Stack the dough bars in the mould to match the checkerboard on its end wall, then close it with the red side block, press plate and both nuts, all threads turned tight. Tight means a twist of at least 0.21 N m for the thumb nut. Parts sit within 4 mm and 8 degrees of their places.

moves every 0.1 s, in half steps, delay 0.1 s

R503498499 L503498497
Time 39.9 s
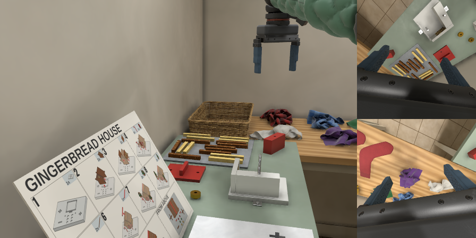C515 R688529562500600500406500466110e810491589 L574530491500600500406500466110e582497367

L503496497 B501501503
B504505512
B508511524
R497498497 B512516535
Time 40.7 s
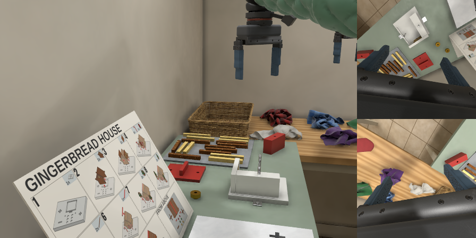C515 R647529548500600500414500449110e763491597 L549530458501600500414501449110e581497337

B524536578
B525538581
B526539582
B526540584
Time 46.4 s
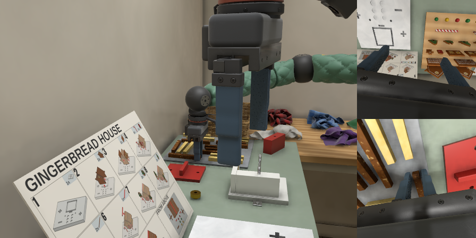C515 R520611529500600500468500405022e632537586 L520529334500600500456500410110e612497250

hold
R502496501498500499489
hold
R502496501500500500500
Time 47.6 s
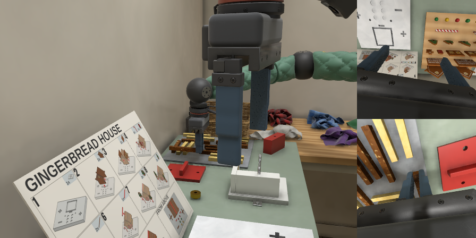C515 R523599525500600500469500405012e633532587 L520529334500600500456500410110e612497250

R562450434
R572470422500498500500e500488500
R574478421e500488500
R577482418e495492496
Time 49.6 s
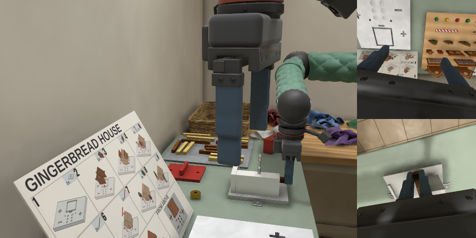C515 R578605462501600500473500404012e624535579 L520529334501600500456500410110e612497250

hold
hold
hold
hold
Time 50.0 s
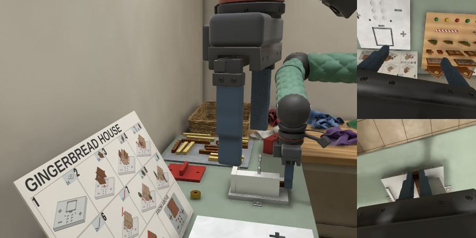C515 R578606462500600500473500404012e624535579 L520530334501600500456500410110e612497250

hold
hold
R504498501
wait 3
R497504497
R490510492499498502500
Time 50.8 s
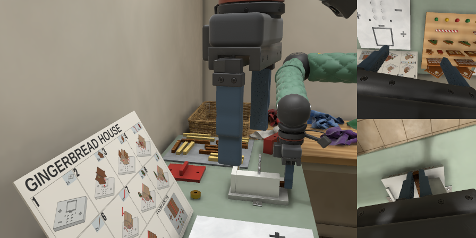C515 R579606462500600500473500404012e624535578 L520529334500600500456500410110e612497250

R490512492
R493506496
R496500499
R498498499500500500510
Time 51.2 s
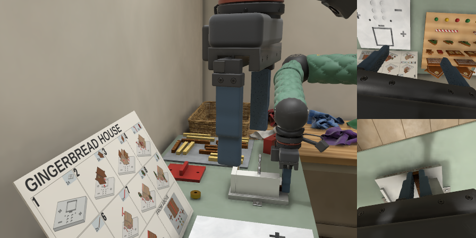C515 R576609461500600500474500403012e623536577 L519530334500600500456500410110e612497250

hold
hold
hold
hold
hold
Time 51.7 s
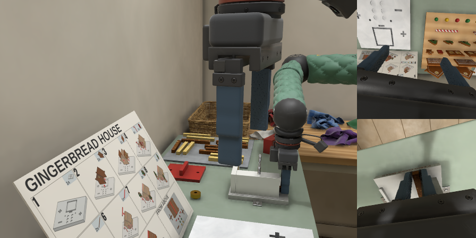C515 R576609461500600500474500403022e622537577 L520529334500600500456500410110e612497250

R504480501
R504458501
R501430503
R501414509
R496412532
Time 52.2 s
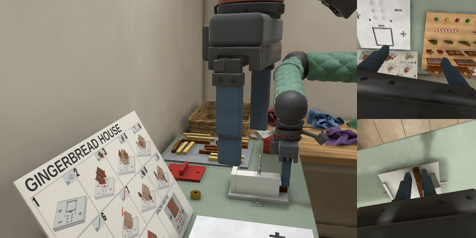C515 R576599461500600500474500403022e623530578 L520529334500600500456500410110e612497250

R487428559500502500500
R478456586e552478546
R476484599e559492551
R476498606e559506546
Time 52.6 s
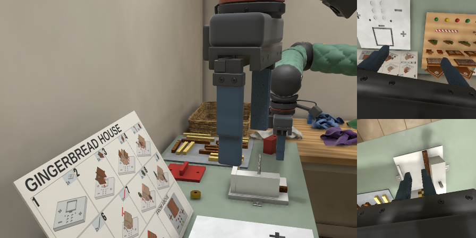C515 R572587474500600500473500404022e634524587 L520530334500600500456500410110e612498250

R475502603500502500500e557506544
R475506601e551510536
R474504605e552506534
R474504605e549510531
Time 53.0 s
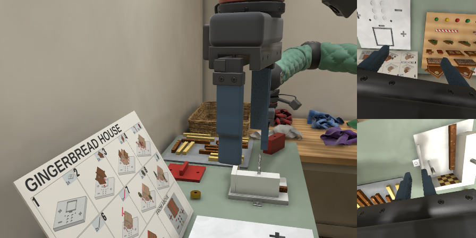C515 R567588496500600499472499404022e647525596 L520529334500600500456500410110e612497250

R474504605e543506524
R475512601500502500500
R477526598
R482546576
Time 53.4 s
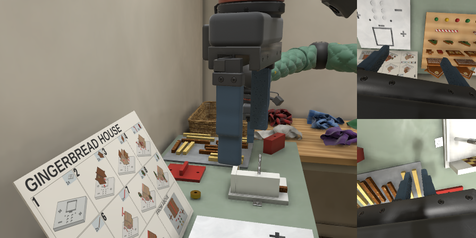C515 R561590517500600499472499404022e657527602 L520529334500600500456500410110e612497250

R487564553
R496560526
R499544508501502503500
R503520499
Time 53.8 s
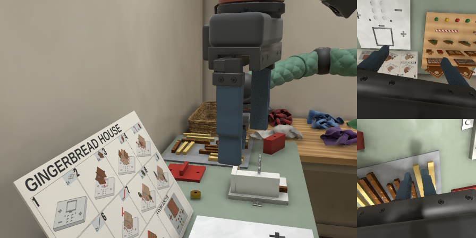C515 R558602527500600499471499404022e659533603 L519529334500600500456500410110e612497250

R504504499
R504498501
hold
hold
